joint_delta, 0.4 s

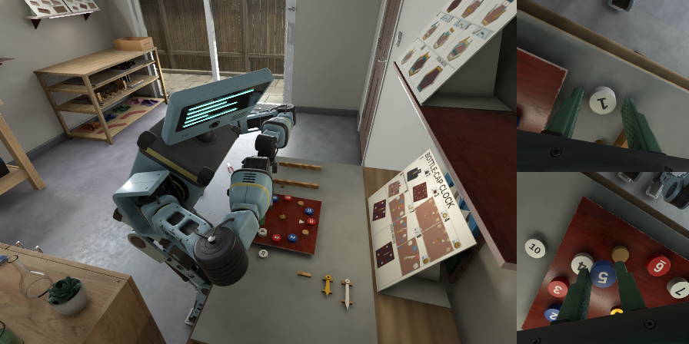R joints 136 37 -86 131 -74 92 54, 357 -121 937, 0 -1 -100, -65 76 -1, 29. L joints 125 38 -86 138 96 -93 -68, 328 125 881, -1 1 -100, -19 98 1, 46. Torso joints 327. Base. Camera 526 -755 1606, -21 78 -59, 97 24 -3

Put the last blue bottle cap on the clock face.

R512465474522496466752495 L499500500500499500500500 B500500500
